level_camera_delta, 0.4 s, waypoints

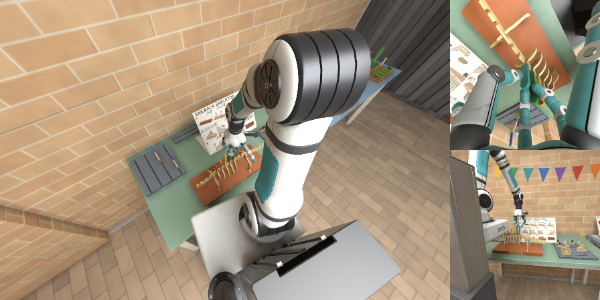R 44 671 456, 0 100 -1, -82 0 -57, 23, tips 0 -20 147, 113 -36 129, 11 16 146, -12 16 146, -113 -37 129. Base. Camera 913, 0 83 56, 100 0 0

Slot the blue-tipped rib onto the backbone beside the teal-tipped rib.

R497466500500500500499t500500500i499500500m500500500r500500500l501500501 B500500500
